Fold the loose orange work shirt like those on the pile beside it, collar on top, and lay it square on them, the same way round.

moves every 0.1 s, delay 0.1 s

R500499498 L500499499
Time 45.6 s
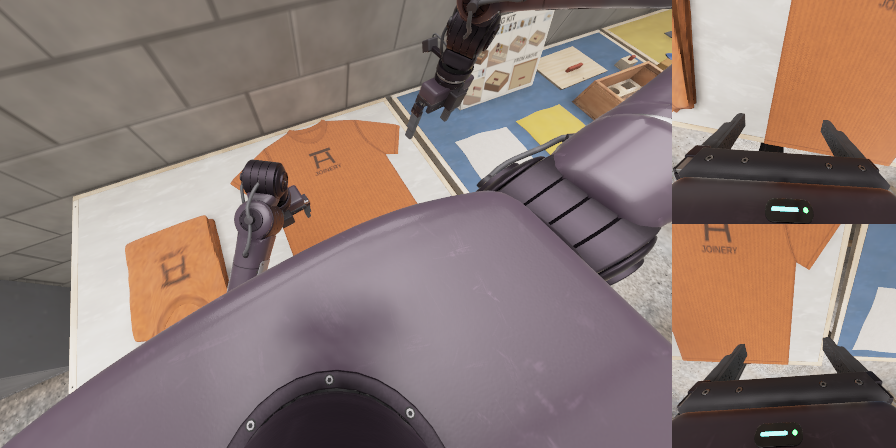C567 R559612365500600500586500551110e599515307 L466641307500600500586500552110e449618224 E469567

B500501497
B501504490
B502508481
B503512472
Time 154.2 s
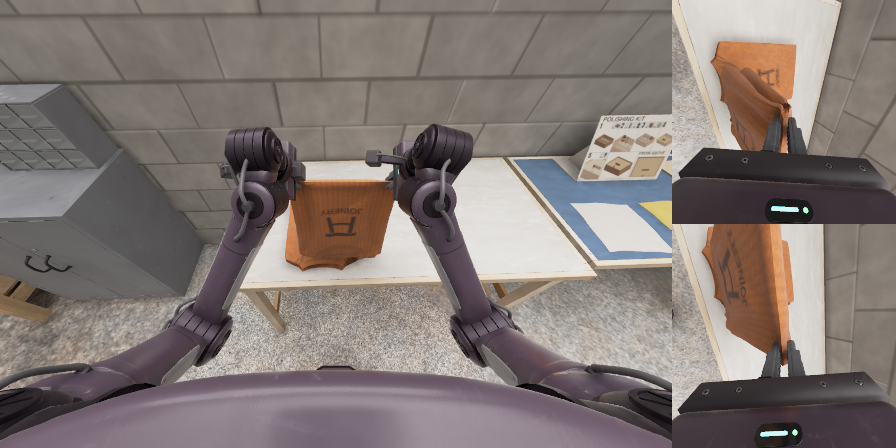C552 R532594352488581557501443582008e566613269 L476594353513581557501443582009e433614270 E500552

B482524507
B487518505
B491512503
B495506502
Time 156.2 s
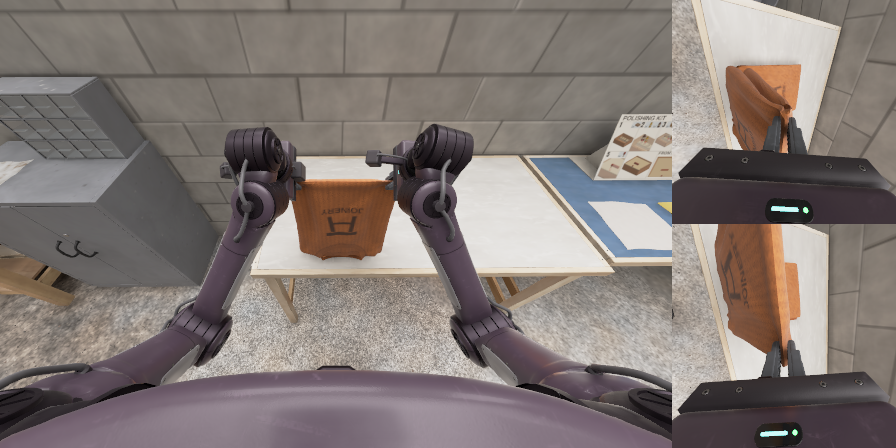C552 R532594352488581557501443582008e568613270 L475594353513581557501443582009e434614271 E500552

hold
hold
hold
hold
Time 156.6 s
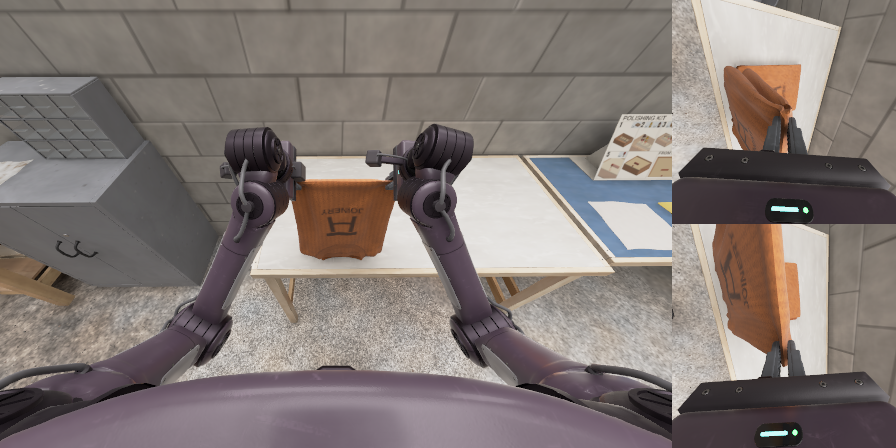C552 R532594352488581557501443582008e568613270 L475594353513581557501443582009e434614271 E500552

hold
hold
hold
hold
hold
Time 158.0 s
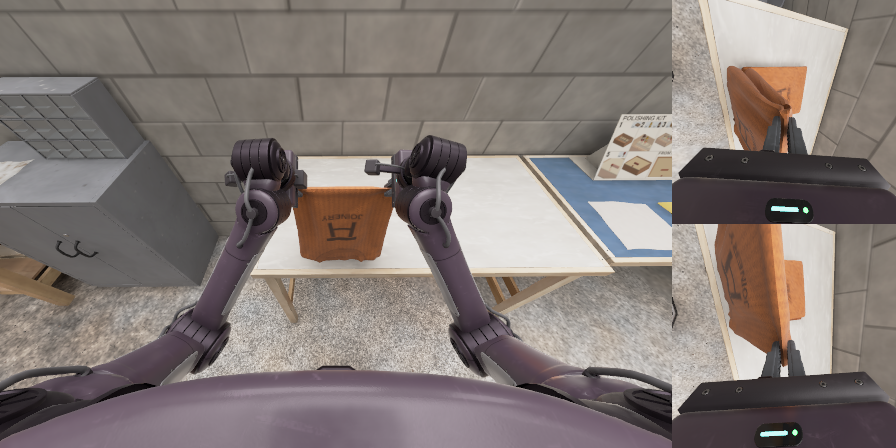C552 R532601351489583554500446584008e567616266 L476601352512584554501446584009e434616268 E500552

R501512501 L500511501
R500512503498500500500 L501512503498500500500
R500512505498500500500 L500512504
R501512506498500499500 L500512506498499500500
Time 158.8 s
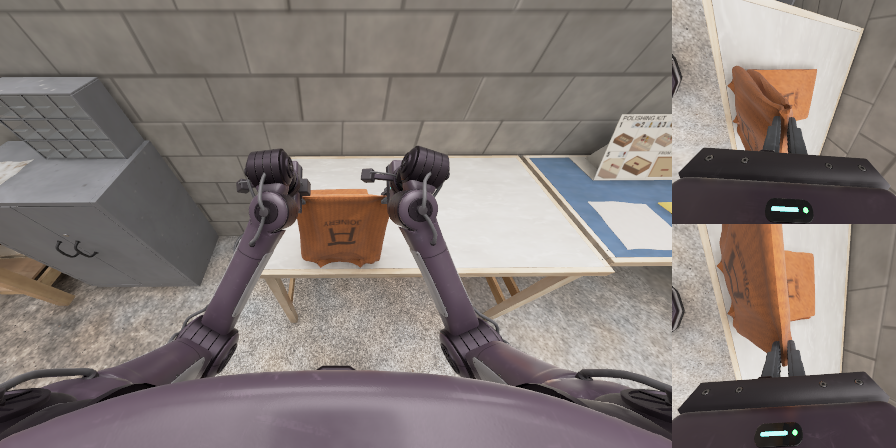C552 R533612357490587549500451587008e560617264 L476612357511587549500451587009e439617266 E500552

R500509510498500499500 L500509510498500500500
R500509511498500499500 L500509511498499500500
R500509511498500500500 L500510511498499500500
R500510511498500500500 L500510511498500500500
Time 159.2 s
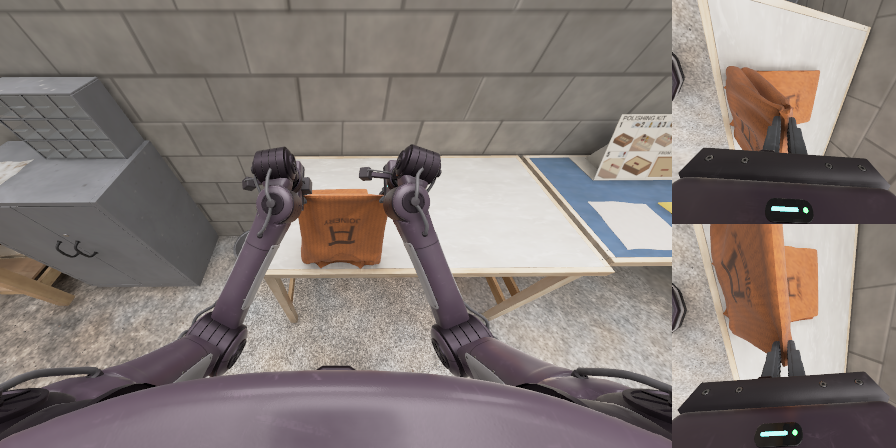C552 R533617362490588546500454589008e556616267 L476617362511588546500454589009e443616268 E500552

R500510511498500499500 L499510510498500501500
R500510510498500499500 L499509510498500501500
R500510510498500500500 L499510510498499500500
R499510510498500500500 L500510510498499500500
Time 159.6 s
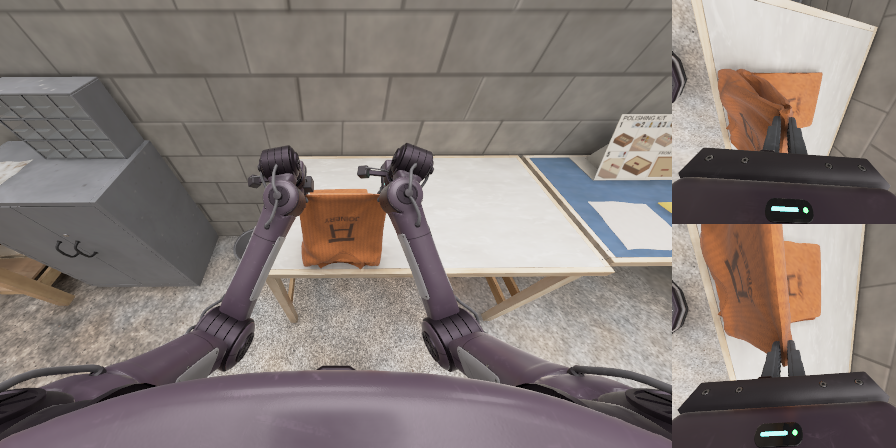C552 R533622368491590542500458591008e552615269 L476622368510590542500458591009e447614270 E500552

R500509511498500499500 L500510511498500500500
R500509511498500499500 L499510511498500500500
R500510510498500500500 L500510510498499500500
R500510510498500500500 L500509510498499500500
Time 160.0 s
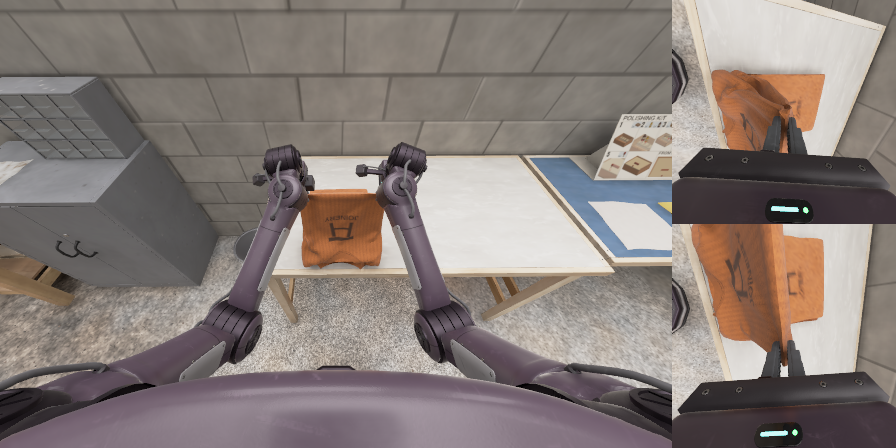C552 R533627373491592539500461592008e549613272 L476627373509592539500461592009e451612273 E500552

R499510510498500500500 L500509510498500500500
R500509510498500499500 L500510510498500500500
R500509510498500499500 L499510510498500500500
R500510510498500500500 L500509510498500501500
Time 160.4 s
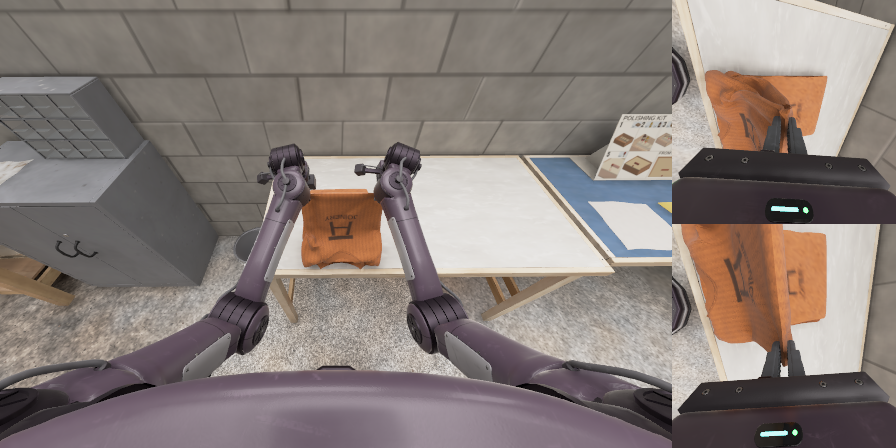C552 R533632378492593536500464593008e546610275 L476632379509593536500464593009e454610276 E500552

R500509510498500500500 L500508510498499501500
R500509509498500499500 L500509509498499500500
R500508509498500499500 L500509509498500500500
R500508509498500500500 L499509509498500500500
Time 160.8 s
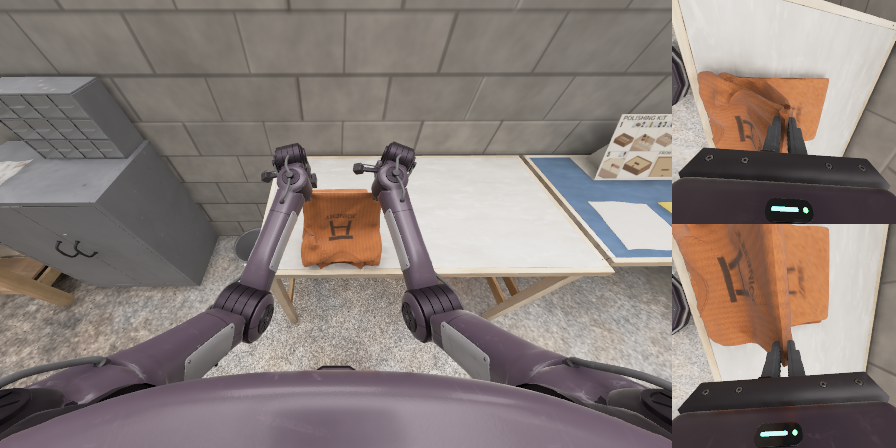C552 R533636383492594533500467594008e543606279 L476636383508594533500467594009e456606280 E500552

R500508509498500500500 L499508509498500500500
R500508508 L499508509498500500500
R500508508498500499500 L500507508498500500500
R500507508 L500507508
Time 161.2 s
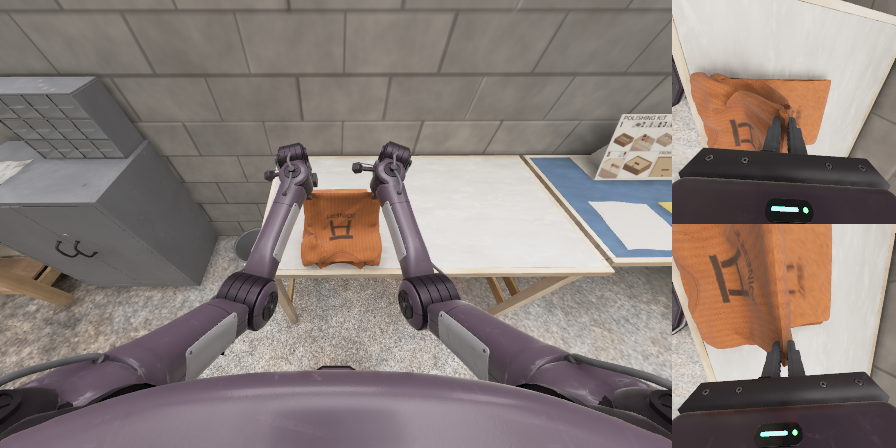C552 R533640387492595530500470595008e542602283 L476640388508595530501470595009e458602284 E500552

R500507508499500500500e494484514 L499507507499499500500
R500507507498500500500 L499507507498499501500
R499506506 L500506507498500501500
R501506506499500499500 L500506506
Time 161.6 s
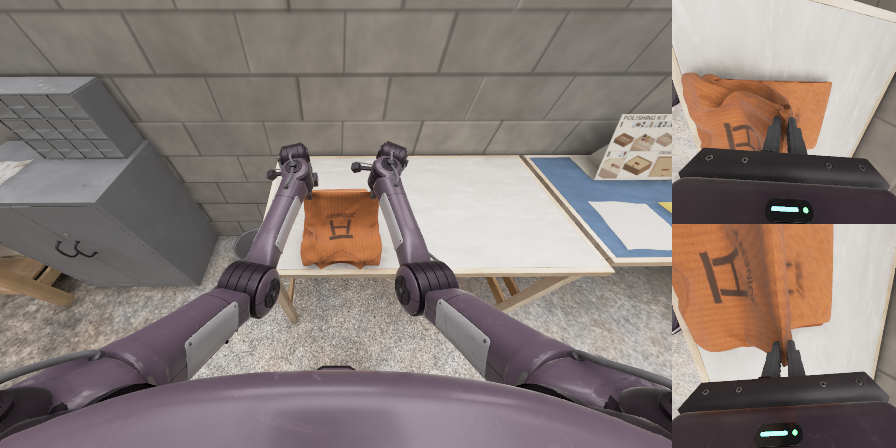C552 R533645392493596527500472596008e540597287 L476645392507596527500473596009e459597288 E500552

R501505505498500500500 L500505505499500500500
R500502503 L500502502
hold
hold
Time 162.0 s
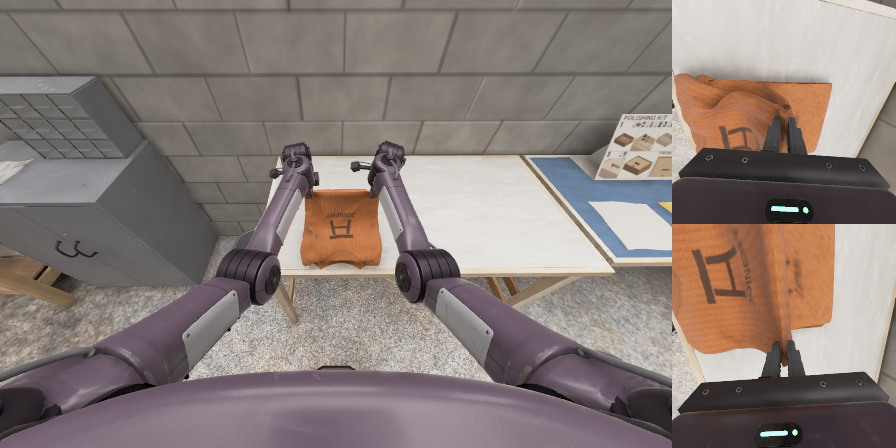C552 R533647394493596526500474597008e540594290 L476646394507596526501474596009e459594290 E500552

hold
hold
hold
R501499498
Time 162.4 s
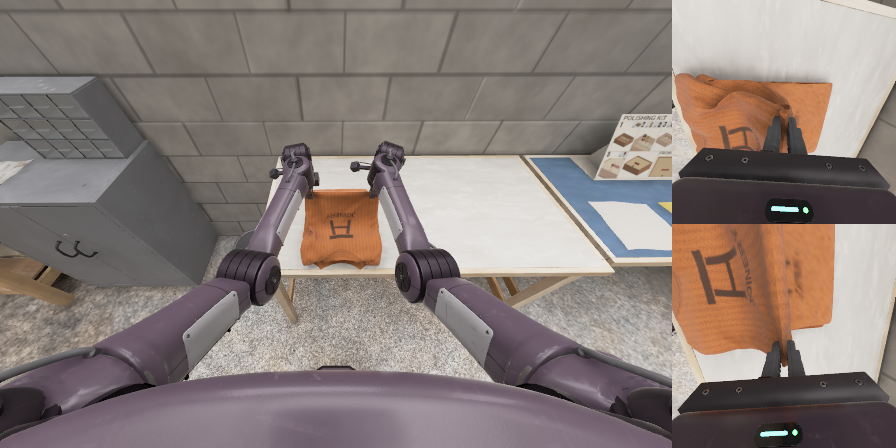C552 R533646394493596526500474597008e540594290 L476646394507596526501474596009e459594290 E500552

R502499498 L498499498
hold
hold
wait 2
R500498497
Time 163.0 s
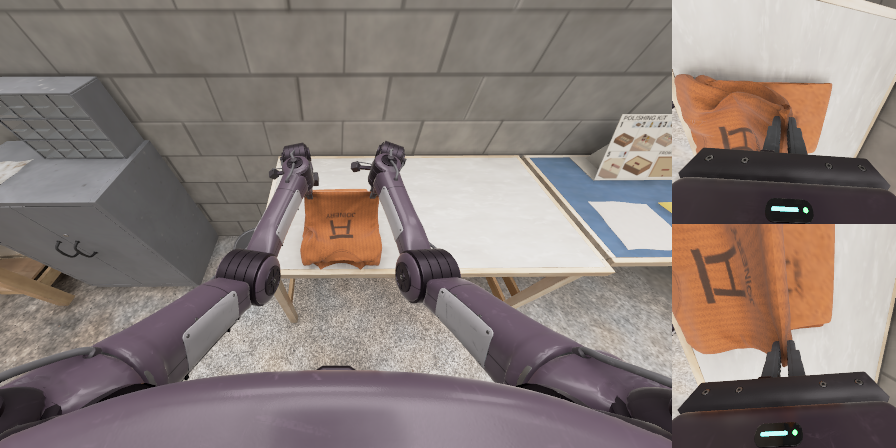C552 R533647394493596526500474597008e540594290 L476646394507596526501474596009e459594290 E500552

L499498497 B501500500
R500499496 L499498496
R500499495 L499499495 B502500500
R501499494 L500499494499500500500 B504500500
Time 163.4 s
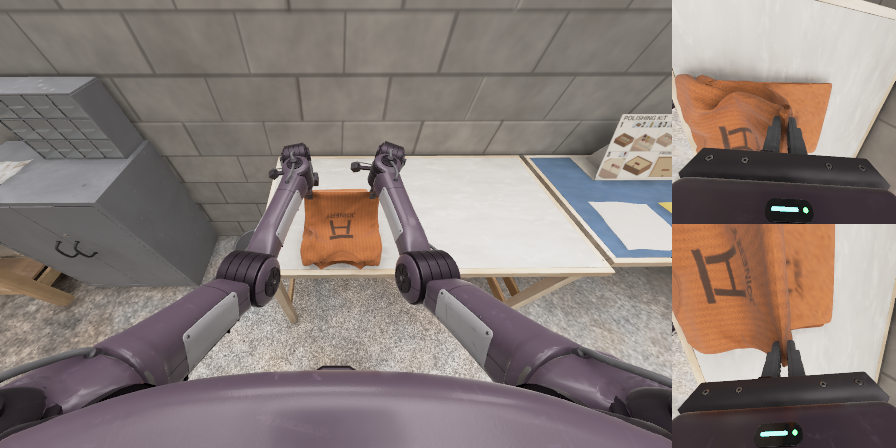C552 R533646393493596526500474597008e540595289 L476646393507596526501474596009e459595289 E500552

R501498494 L500499494 B505500500
R500500494 L499500494 B505500500
R500499493 L499500493 B505500500
R500498492 L499498491 B506499500
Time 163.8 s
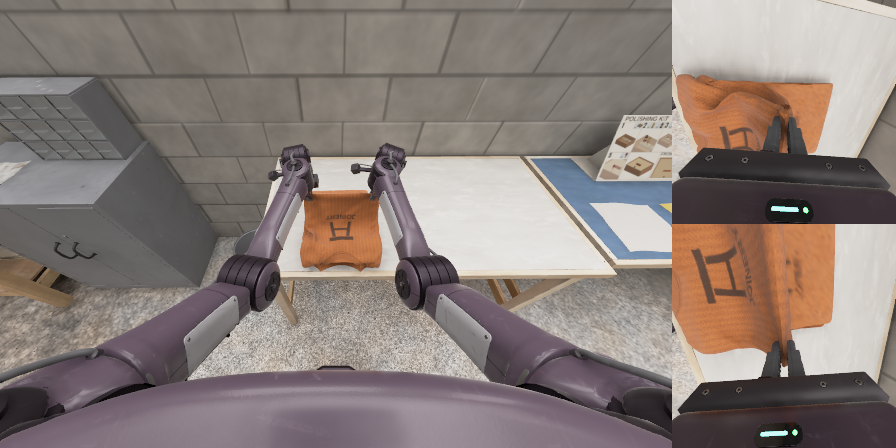C552 R533646391493596526500474597008e540597287 L476646391507596526501474597009e459597287 E500552

R500498491 L499498490 B507499500
R501499490 L499499491 B508500500
R501500490 L499500491 B508500500
R499500489 L499500489 B509500500
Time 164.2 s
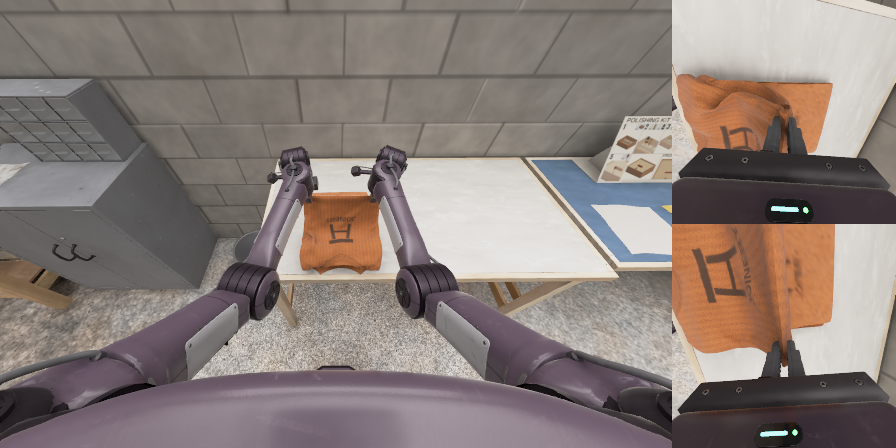C552 R533646388493596526500474597008e540601284 L476646388507596526501474597009e458601285 E500552

R499499488 L499499488 B510500500
R500499488 L499499488 B510500500
R500499488 L499499487 B511499500
R500499487 L499498487 B512499500
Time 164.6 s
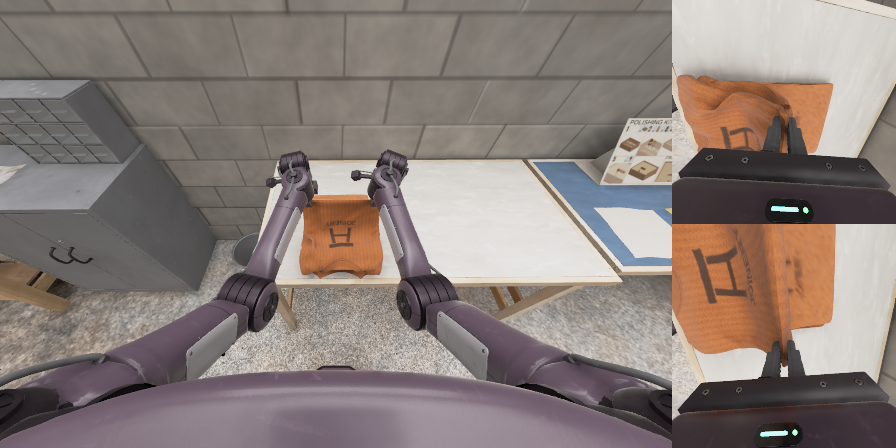C552 R533646383493596526500474597008e542605281 L476646383507596526501474597009e458605281 E500552

R501499486 L500499487 B512500500
R501499486 L500500486 B512500500
R499499485 L498499485 B513500500
R499499484 L498499484 B514499500
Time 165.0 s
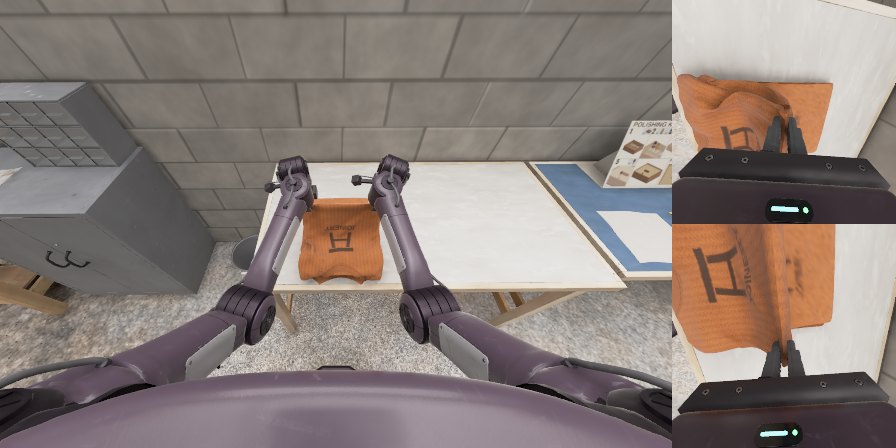C552 R533646377493596526500474597008e543609276 L475646377507596526501474597009e456609276 E500552

R500499485 L499499484 B514499500
R501500485 L500500484 B515500500
R500500483 L500500484 B515500500
R499499483 L498499484 B515499500
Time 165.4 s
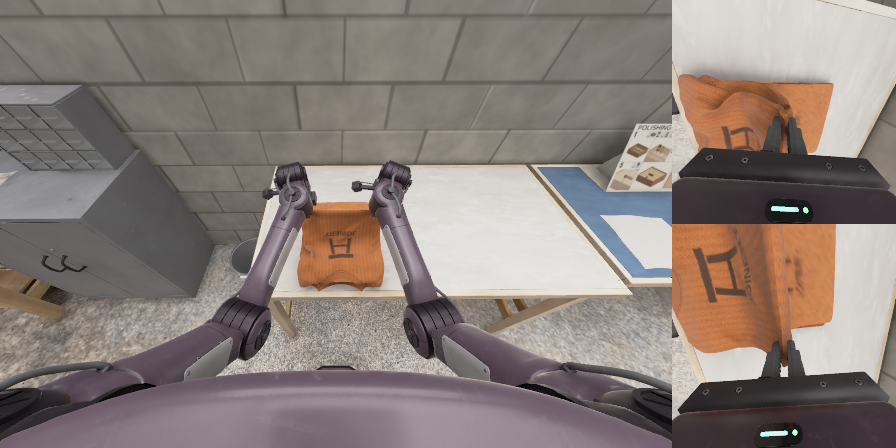C552 R532646371493596526500474597008e545613271 L475646371507596526501474597009e453613271 E500552

R499499483 L499499483 B516499500
R500499482 L500499482 B516500500
R500499483 L499500483 B516500500
R499499482 L499500482 B517499500
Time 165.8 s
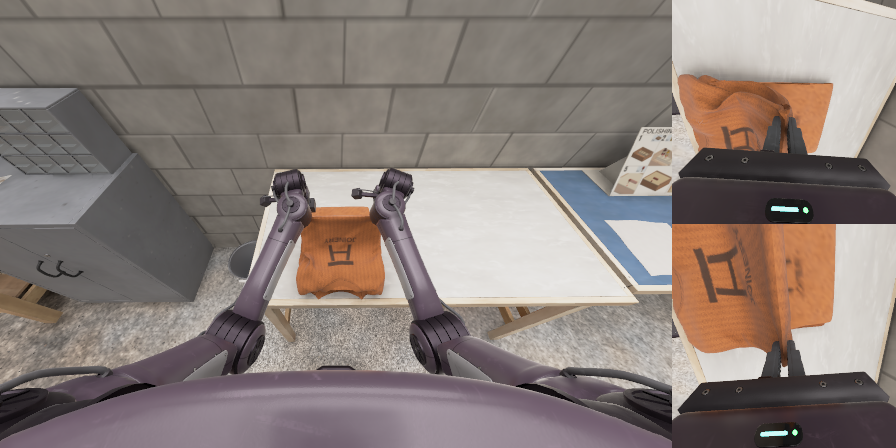C552 R532646363493596526500474597008e548616264 L475646363507596526501474597009e450616265 E500552

R499499482 L499499482 B517499500
R500500482 L500499482 B517500500
R500500482 L499499482 B517500500
R499499482e508503493 L498500481 B517499500
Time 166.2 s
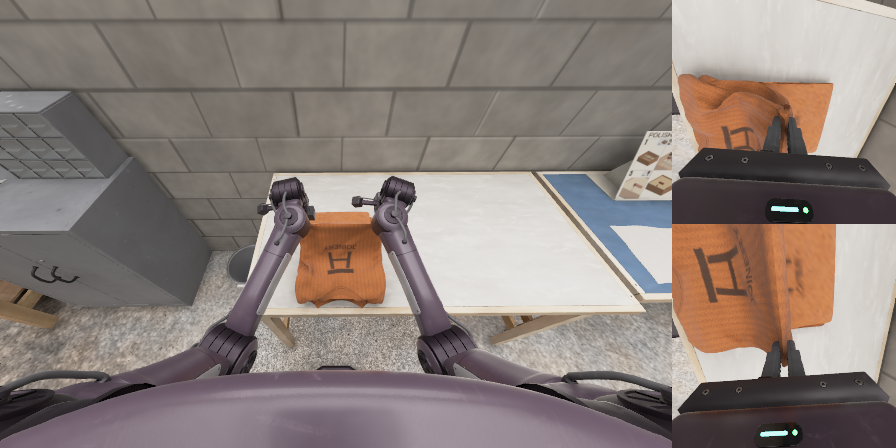C552 R532646356493596526500474597008e551619259 L474646356507596526501474597009e446619261 E500552

R499499482e509503494 L499500482 B517499500
R500499481 L500499482 B517500500
R500500482 L500499482 B517500500
R499500482 L499499482 B517499500
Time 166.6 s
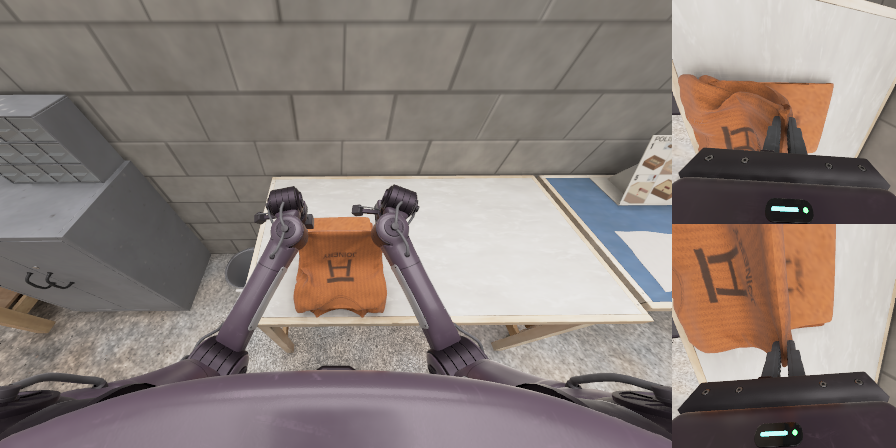C552 R531646348493596526500474596008e556621255 L474646349507596526501474597009e442621256 E500552

R500499482 L499500481 B517499500
R500499482 L499499482 B516500500
R500500482 L499499482 B516500500
R499499482 L499500482 B516499500
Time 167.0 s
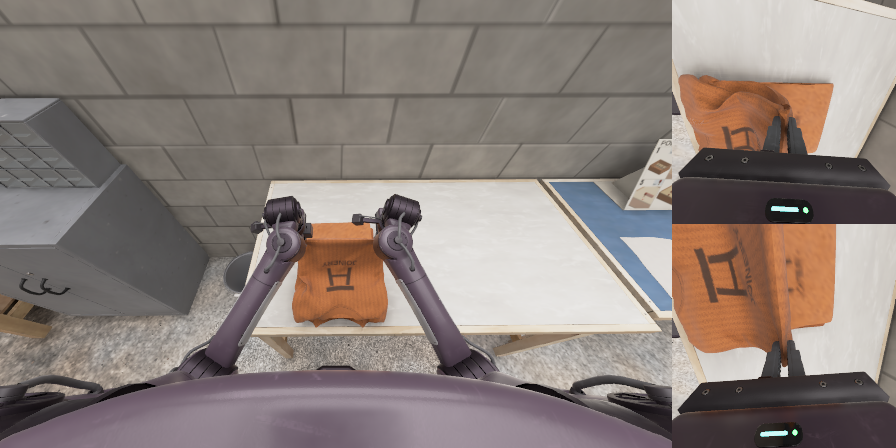C552 R531646340493596526500474597008e560622248 L474646340507596526501474597009e438623250 E500552

R499499483 L499500483 B516499500
R500500484 L500499484 B516500500
R500500484 L500499484 B516500500
R499499484 L499500484 B515499500
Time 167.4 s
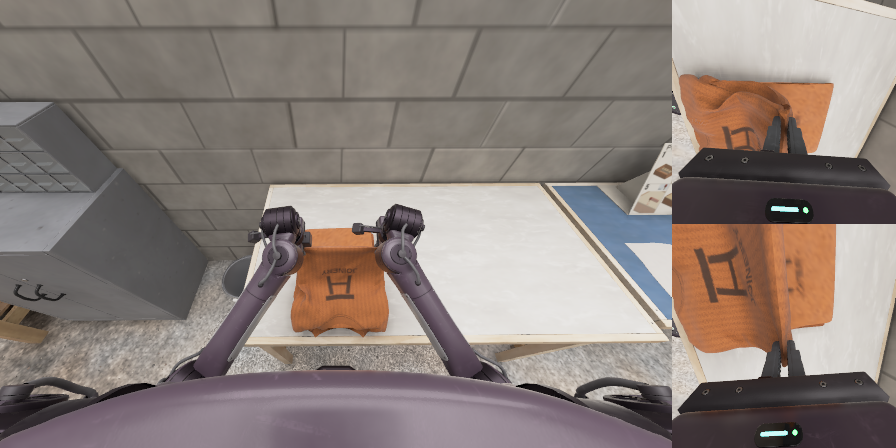C552 R531646333493596526500474597008e564623243 L474646333507596526501474597009e434623245 E500552

R499499484 L499500484 B514499500
R500500484e511498495 L500499484 B514500500
R500499485e510498496 L500499485 B514500500
R500499486 L499500486 B513500500
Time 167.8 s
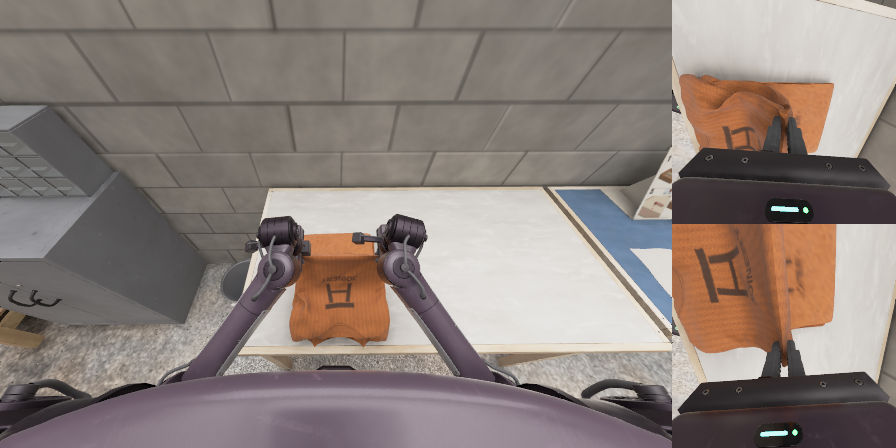C552 R531646328493596526500474596008e569623241 L473646328507596526501474597009e430623242 E500552

R499500486 L499500487 B513499500
R500499486 L499499486 B512499500
R500499487 L500499487 B512500500
R500499488 L500499488 B511500499
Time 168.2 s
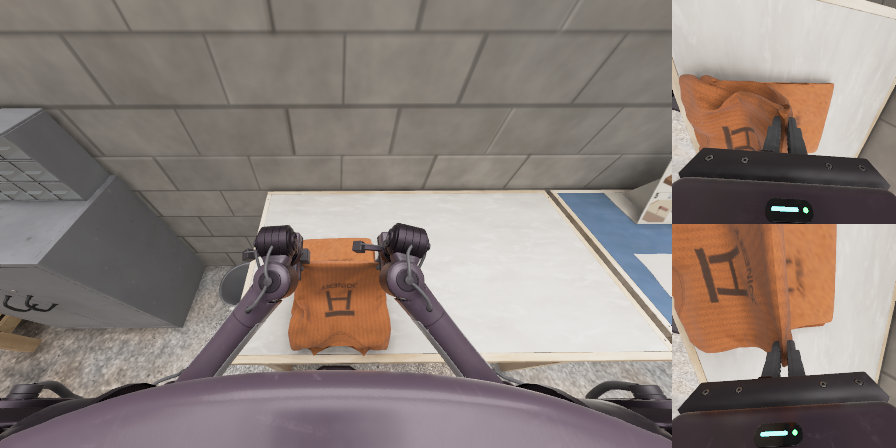C552 R530646322493596526500474597008e572622237 L473646322507596526501474597009e426623238 E500552

R499500489 L499499488 B510500499
R499500489 L499500489 B510500500
R500499489 L500500490 B509500501
R500499491 L500499491 B508499500
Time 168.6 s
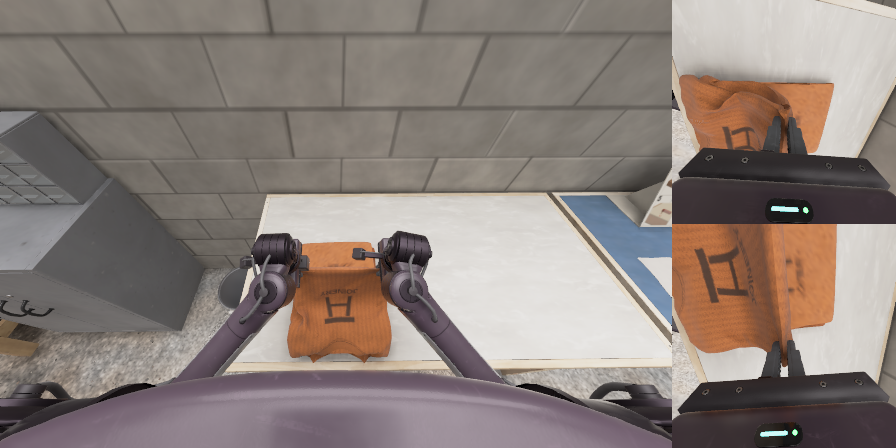C552 R530646317493596526500474597008e576622234 L473646317507596526501474597009e423622236 E500552

R500500492 L499499491e498500493 B508499500
R500499492 L500499491 B507500500
R500499493 L500499493 B506500500
R499500493 L499500494 B505500500
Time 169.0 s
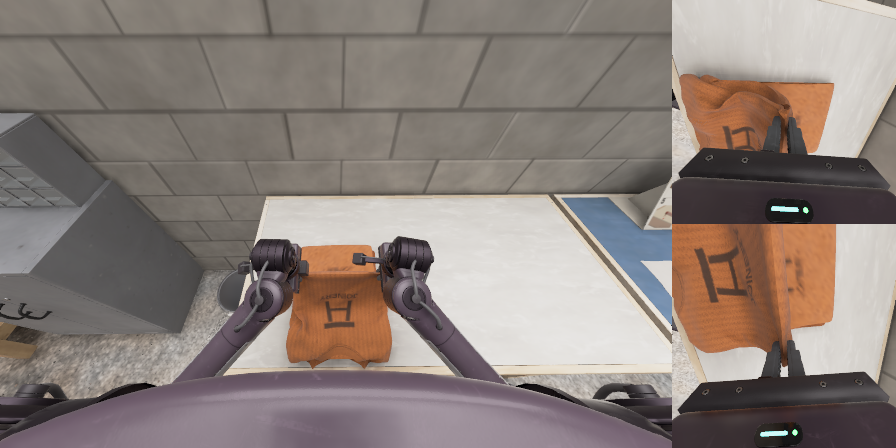C552 R530646315493596526500474597008e577621233 L473646315507596526501474597009e421622233 E500552

R500500494 L499500494 B505500500
R500499495 L500499495 B504500500
R500499496 L500499496 B503500500
R500499496 L500499497 B502500500
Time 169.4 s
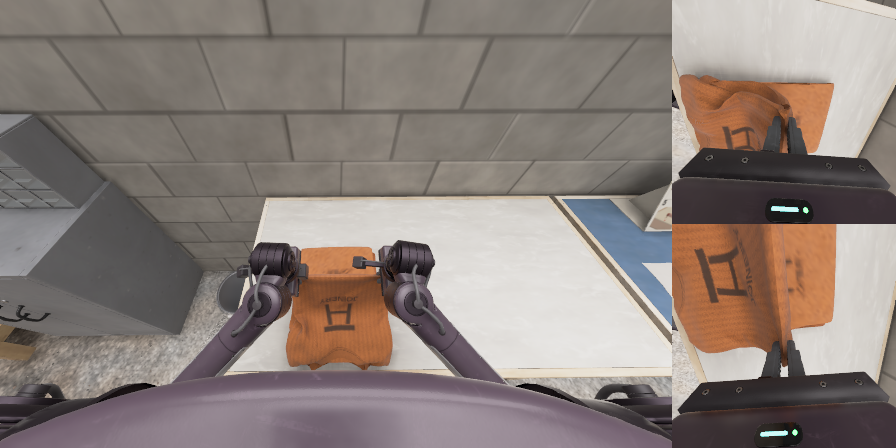C552 R530646313493596526500474597008e579621232 L473646313507596526501474597009e420621232 E500552

R500499497 L500499497 B502500500
hold
R500500499
hold
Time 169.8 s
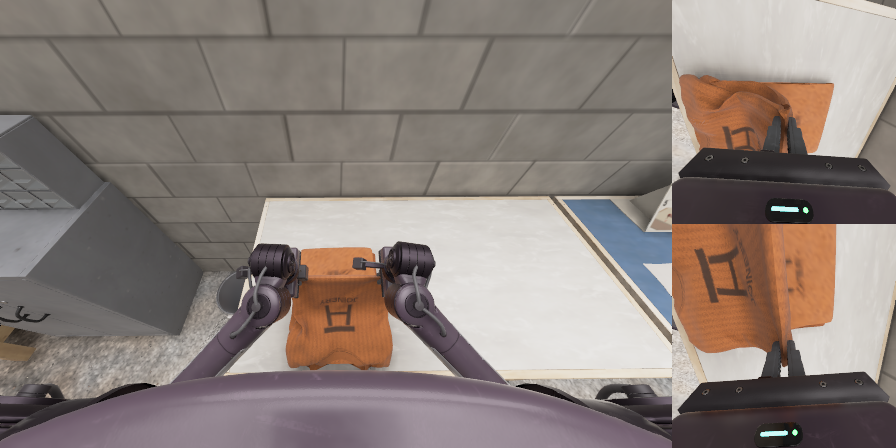C552 R530646312493596526500474597008e579621232 L473646313507596526501474597009e419621232 E500552

hold
hold
R500500500 L500500500
R499501503499500500500 L500501503499500500500
R499501507497500499500 L500502507497499500500
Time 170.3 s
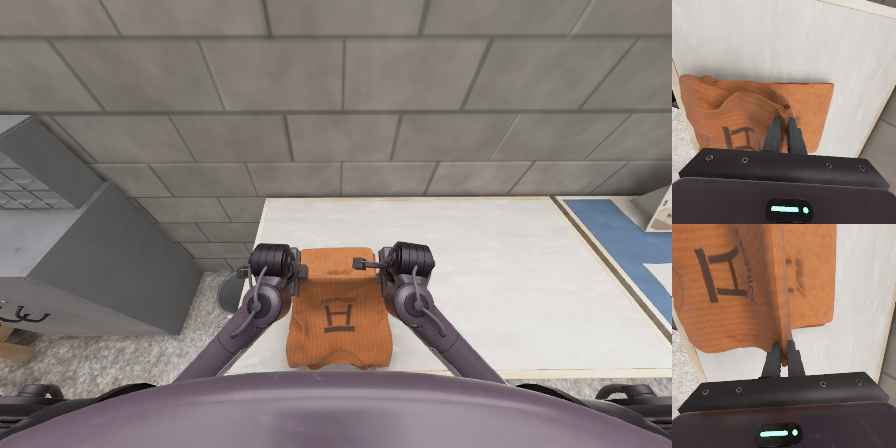C552 R530647313493596525500475597008e578621232 L473647314507597525501475597009e420622233 E500552

R499502509496500499500 L500503509497499500500
R500504510496500500500 L500504510497500500500
R500504509497500500500 L499504510496500501500
R500503509497500499500 L500504509496500501500
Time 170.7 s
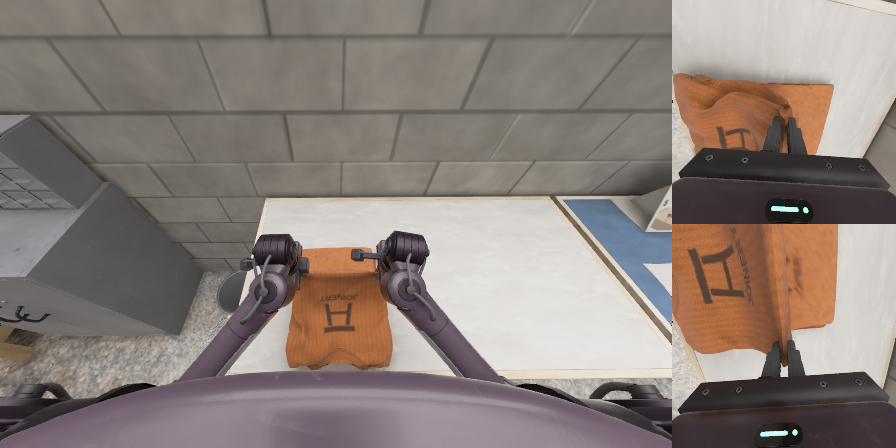C552 R530648318494598520500480598008e574622237 L473648318506598520500480598009e426623237 E500552

R500504510496500499500 L500504509496500500500
R500505510496500500500 L500505510496500500500
R500506510496500500500 L500505511496500500500
R500505511496500499500 L500505511496500501500
